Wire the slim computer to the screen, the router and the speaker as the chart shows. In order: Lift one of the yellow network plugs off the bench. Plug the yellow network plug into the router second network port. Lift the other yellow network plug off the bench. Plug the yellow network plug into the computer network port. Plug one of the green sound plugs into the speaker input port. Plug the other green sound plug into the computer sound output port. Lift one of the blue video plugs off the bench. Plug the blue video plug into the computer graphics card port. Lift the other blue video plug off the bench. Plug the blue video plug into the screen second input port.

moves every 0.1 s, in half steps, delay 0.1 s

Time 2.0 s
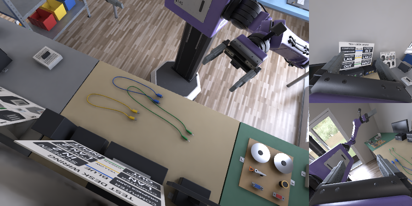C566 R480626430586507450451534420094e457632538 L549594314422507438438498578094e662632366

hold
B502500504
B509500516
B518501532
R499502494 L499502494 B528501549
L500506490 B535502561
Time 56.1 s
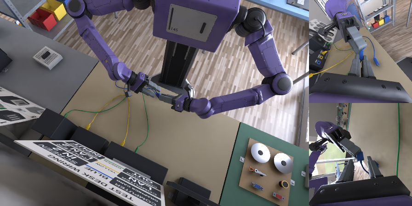C566 R517694348584549478447581476041e423646426 L520694344417538541556555561011e644656345

hold
hold
hold
hold
R500500500500500500460
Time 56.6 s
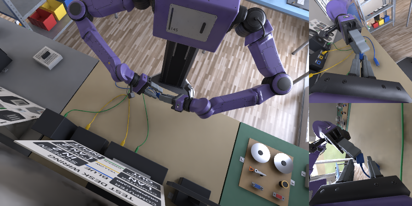C566 R519695348584549478447581476041e423647425 L520694344417538541556555561011e644656345

hold
hold
hold
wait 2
L498500500500500500525
hold
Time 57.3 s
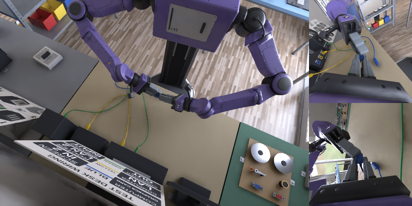C566 R518695348584549478446581476020e423647425 L520694344417538541556555561014e644656345

hold
L500500500
L517492493
L545480478
R502498487499504506500 L571470463511488492500
R506496462500510520500 L585468454531468480500
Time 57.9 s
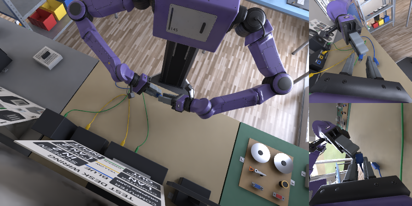C566 R518695348584549478447581476020e423647425 L521693343417538541556555561036e645655345

R508490430498520537500 L587474454551448469500
R510486395497532553500 L582480457564436462500
R509486370495542564500e538450371 L576484460572428461500
R509490354492550568500 L572486461573426463500
R507496346488556569500 L570488461575424466500
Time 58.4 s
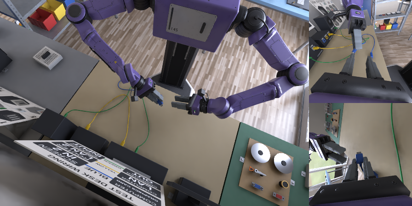C566 R520694333565569467425564485020e427640407 L538688334414544526538520590036e661644353

R507504342483560566500 L570488461576422470500
R508514342477562565500 L570488461577420474500
R509524344472562562500 L570488461575416478500
R511534348468560561500 L571488463574416483500
R512544352462558560500 L571488463573414487500
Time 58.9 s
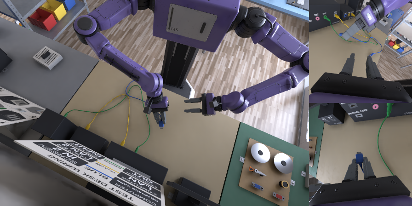C566 R522696305516581444405528512020e449634380 L551686327415552506488471595036e671635363

R510550360461552556500 L571488463574412493500
R507550371462544549500 L570486461573412497500
R501544390470534538500 L569486463569412502500
R492536412480522526500 L567488464564416505500
R486528433488512514500 L560488469556424506500
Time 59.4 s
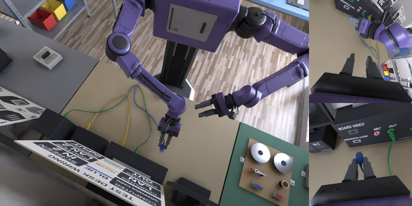C566 R523705281475567430407504536020e475637368 L563684321419557487447439558036e676632372

R481522453 L550490475548436506500
R484518468 L535492482535452504500
R489512482 L520496488
L509498494
hold
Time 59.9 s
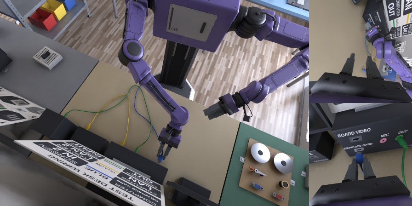C566 R521708271468561428409500541020e485643367 L572682316426561473434426513036e679630379

hold
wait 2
R498500498
R497500494
R494500489
R493500483
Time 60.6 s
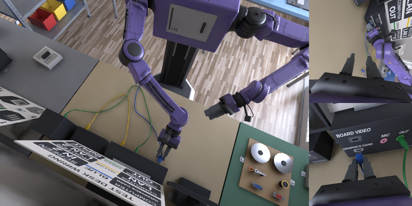C566 R520709271468561428409500541020e485643367 L572682316426561472434426511036e679630379

R490500475
R489500472
R487500470
R484500466
R484500468
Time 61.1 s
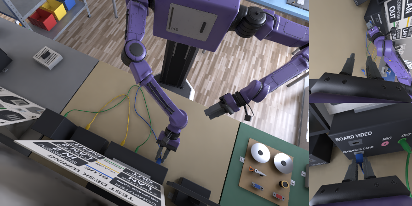C566 R519709268467562428409500541020e487644367 L572682316426561472434426512036e679630379

hold
hold
hold
hold
R494500489
R498500498
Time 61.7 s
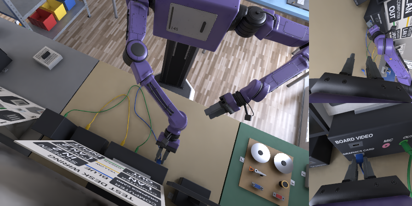C566 R519709267467562429409500542020e489645367 L572682317426561472434426512036e679630379

R500500502
R501500504
R501500504
R501500504
hold
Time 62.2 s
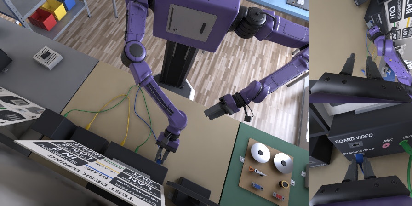C566 R519709267468561428409500541020e487644367 L572682315426561472434426511036e679630379

hold
hold
R501500504500500500521
hold
hold
hold
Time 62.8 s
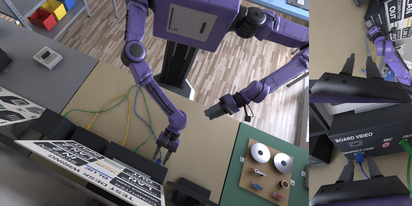C566 R519709268468561428409500541041e487644367 L572682316426561472434426512036e679630379

R500500500
hold
hold
R507474515500500500514 L495502495498498500505
R512452532502498502500 L490504490496496499500
R516442568515486505500 L483508483491494497500
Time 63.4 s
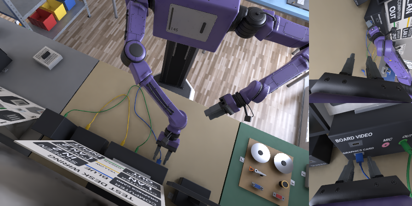C566 R519709268468561428409500541043e487644367 L572682316426561472434426512038e679630379

R518450602530472509500 L476508478489494498500
R516474637547458512500 L471510477489494496500
R512494660560446516500 L469508475489494496500
R510510673568440514500 L469508477489494496500
R510516679572436514500 L468506477489496498500
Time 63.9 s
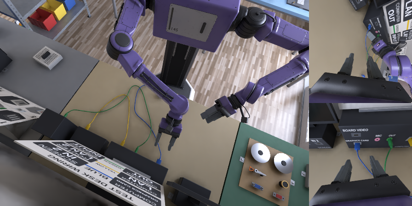C566 R522701286476572435404489524055e473631368 L568684312428561466432427513041e677631374

R508516679573434511500e426466531 L468504479489496498500
R506514682573432509500 L466502480491498495500
R504512680572432507500 L464498482491498495500
R502508681572430503500 L463496484493500495500
R501506677567432502500 L463494488495502497500
